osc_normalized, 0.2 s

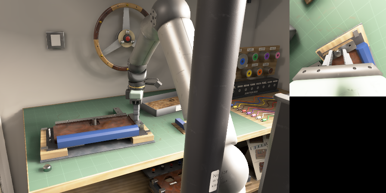R 571 -44 922, 0 0 -100, -87 50 -1, 32. Base. Camera -287 352 1333, 84 -43 -32, -44 -90 2

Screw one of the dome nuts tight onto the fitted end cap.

[-0.001, 0.003, -0.002, -0.002, -0.001, 0.705, 0.42, 0.000, 0.000, 0.000]
